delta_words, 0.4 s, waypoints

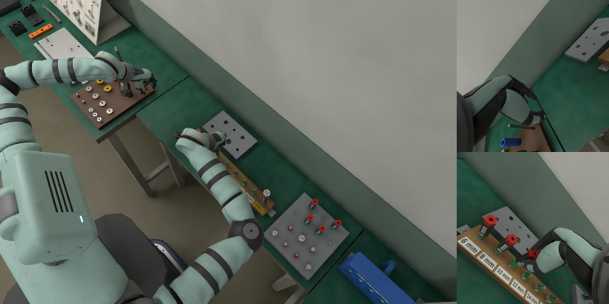R -42 938 493, 0 100 1, 73 -1 69, 5, tips 13 26 104, 13 51 105, 6 37 53. L -286 884 700, 0 100 0, -73 0 -68, 17, tips 13 -19 104, 13 -60 106, 5 -37 62. Base. Camera 1836, 0 89 45, 100 0 0

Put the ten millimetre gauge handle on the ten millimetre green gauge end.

R down 4 tipaway 0 close 5t501507498i501491497m500500500 L right 0 open 1t500500500i500501500m500500500 B500500500
